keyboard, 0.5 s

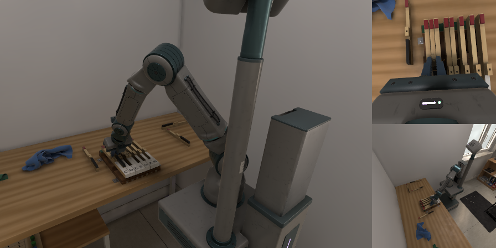R -297 579 921, -32 85 42, 79 0 62, 11. Base. Camera 649, 2 41 91, 100 -5 0

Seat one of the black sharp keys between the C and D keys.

> z15
